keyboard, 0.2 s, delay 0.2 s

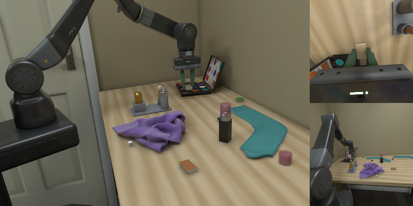R 118 324 1102, 1 100 0, -100 0 -8, 27. Base. Camera 391, -3 34 94, 100 8 0

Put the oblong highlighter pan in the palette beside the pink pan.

> a3 f6 w44 x5
